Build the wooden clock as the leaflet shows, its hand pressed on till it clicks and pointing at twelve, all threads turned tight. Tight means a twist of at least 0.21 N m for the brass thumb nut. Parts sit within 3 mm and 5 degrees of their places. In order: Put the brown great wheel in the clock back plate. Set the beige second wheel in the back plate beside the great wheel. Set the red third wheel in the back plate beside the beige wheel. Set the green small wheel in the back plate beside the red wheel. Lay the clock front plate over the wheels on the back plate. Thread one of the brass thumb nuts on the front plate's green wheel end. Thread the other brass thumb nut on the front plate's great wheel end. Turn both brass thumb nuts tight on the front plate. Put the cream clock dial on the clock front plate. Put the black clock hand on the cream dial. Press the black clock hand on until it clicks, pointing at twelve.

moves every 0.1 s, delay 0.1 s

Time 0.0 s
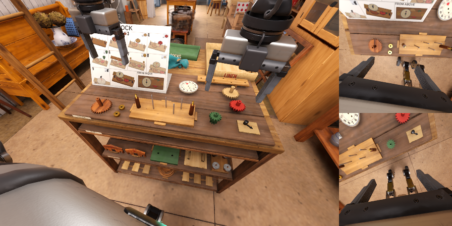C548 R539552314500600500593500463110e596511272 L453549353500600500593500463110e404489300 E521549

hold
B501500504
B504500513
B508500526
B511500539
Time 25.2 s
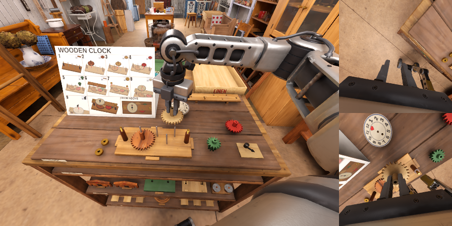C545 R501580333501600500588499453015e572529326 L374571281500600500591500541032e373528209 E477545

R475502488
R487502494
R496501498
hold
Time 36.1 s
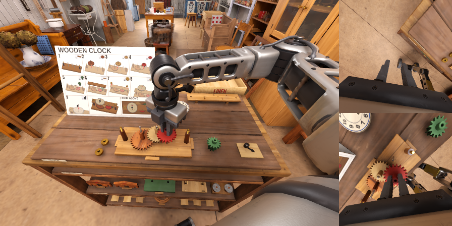C545 R498589318501600500579499438015e569531327 L374571281500600500591500541032e373527209 E477545

R500509500
R500505500
hold
hold
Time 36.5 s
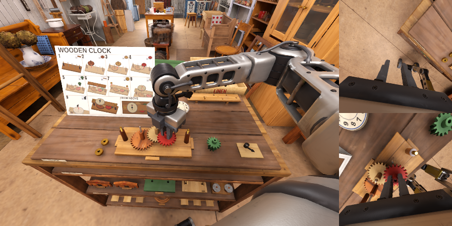C545 R498593318501600500579500438015e569534327 L374571281500600500591500541032e373527209 E477545

R500499500
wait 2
R500506500
R500511500
R500510500
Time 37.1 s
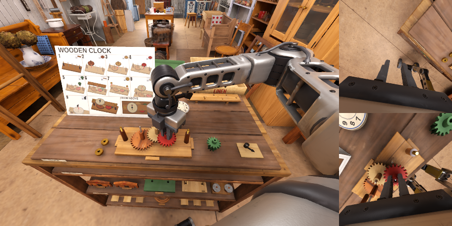C545 R498595318500600500579500438015e569534327 L374571281500600500591500541032e373527209 E477545

R500506500500500500517
hold
hold
hold
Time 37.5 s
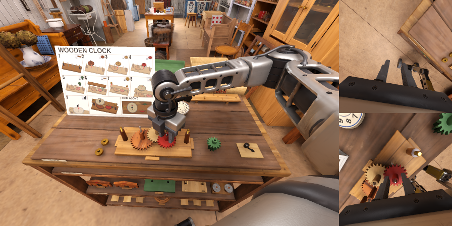C545 R498597318500600500579500438032e569536327 L374571281500600500591500541032e373527209 E477545

R501498500
R501488500
R503477500500501500504
R516473499500502500500
R531475498500504500503
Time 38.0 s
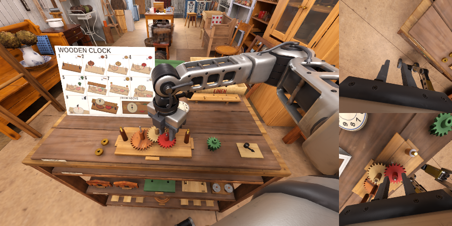C545 R499592318500600500578500438036e570533326 L374571281500600500591500541032e373527209 E477545

R541482498500505500500
R545491497500505500503
R546497497500505500500
R547501497500505500500
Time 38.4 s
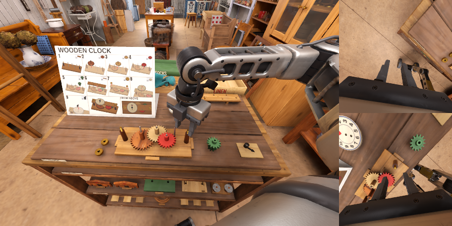C545 R515584317500600500574500433042e587530319 L374571281501600500591500541032e373527209 E477545

R547506497500504500500
R544509498499504499500
R533511499499504499500
R520512499500503499500
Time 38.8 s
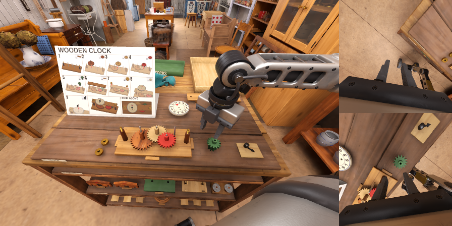C545 R536586316500600500569500428042e607530303 L374571281501600500591500541032e373527209 E477545

R509508499
hold
hold
R500500500
R500502500
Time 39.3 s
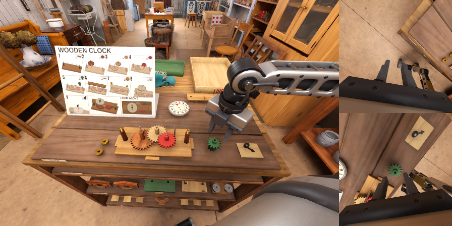C545 R541589315500600500567500426042e611531298 L374571281500600500591500542032e373527209 E477545

R500510501
R500519501
R500522501
R500519500
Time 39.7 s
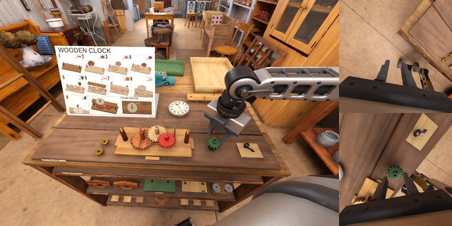C545 R541595316501600500567499426042e611532298 L374571281500600500591500541032e373527209 E477545

R500513499
R500507500
R500503500
R500501500
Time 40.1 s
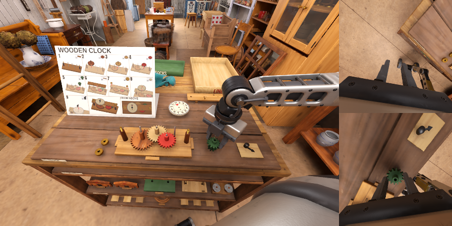C545 R541600316501600500567500426042e610533299 L374571281500600500591500541032e373527209 E477545

hold
R500500500500500501460
R500500500500500501460
R500500500500500500479
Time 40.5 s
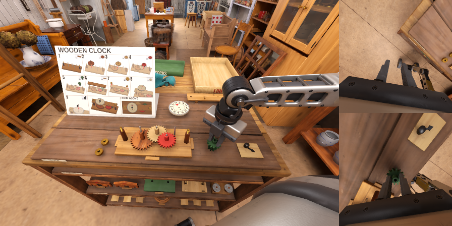C545 R541600316500600500567500426015e610533299 L374571281500600500591500541032e373527209 E477545

hold
R500498501
R499487503
R496475507
R489470518e491491514
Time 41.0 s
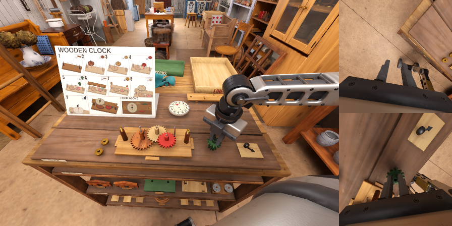C545 R541598316500600500567500426015e610533299 L374571281500600500591500541032e373527209 E477545

R482471529
R475475533
R469479531
R462481524
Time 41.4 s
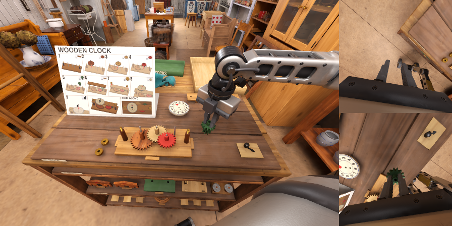C545 R534585327500600500567500426015e603529307 L374571281500600500591500542032e373527209 E477545

R457483514
R456486499
R458490486e464493519
R469497481e474493512
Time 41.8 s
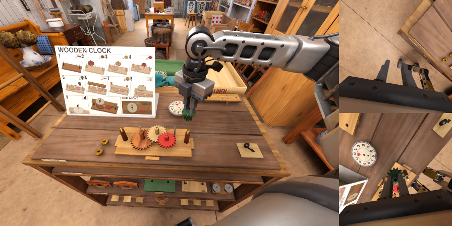C545 R516578333500600500567500426015e586527320 L374571281500600500591500541032e373527209 E477545

R481502483e483499507
R491502490e493500503
Re498500501
hold
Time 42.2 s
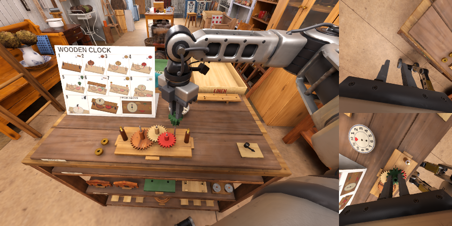C545 R506576327500600500567500426015e578525324 L374570281500600500591500541032e373527209 E477545

hold
hold
hold
R500504500
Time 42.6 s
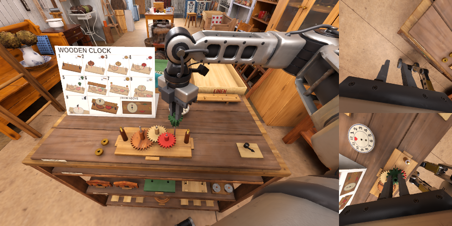C545 R506577327500600500567500426015e578526324 L374571281500600500591500541032e373527209 E477545

R500508500
R500510500
R500512500
R501517500
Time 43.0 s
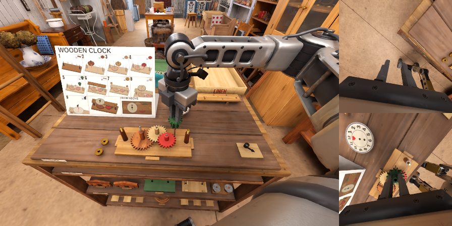C545 R506581327500600500567500426015e578527324 L374571281500600500591500541032e373527209 E477545

R500521500
R500518500
R500511500
R500505500
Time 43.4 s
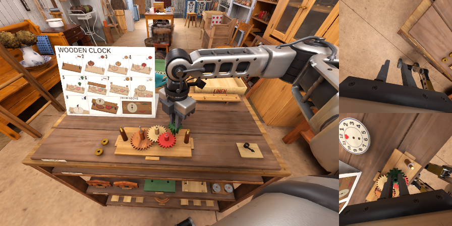C545 R506589326500600500567500426015e578531324 L374571281500600500591500541032e373527209 E477545

hold
hold
hold
R500506500
R500512500
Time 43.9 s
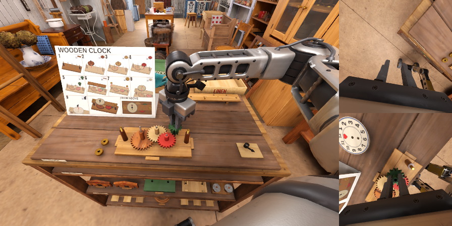C545 R506589327500600500567500426015e578531324 L374571281500600500591500541032e373527209 E477545

R500514500
R500512500
R500508500
R500504500500500500517
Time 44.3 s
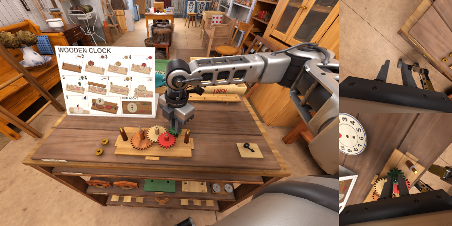C545 R506595327500600500567500426015e578534324 L374571281500600500591500541032e373527209 E477545

R500502500
hold
hold
R500498501500501500504
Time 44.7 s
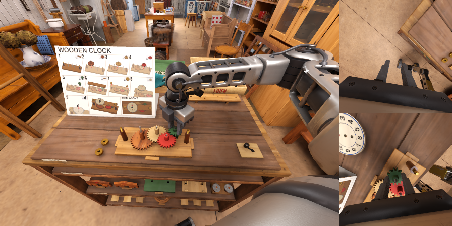C545 R506596327500600500567500426032e578534324 L374571281500600500591500541032e373527209 E477545

R504489504500502500500
R510480511500504500511
R521483524500509500500
R530491536500513500510
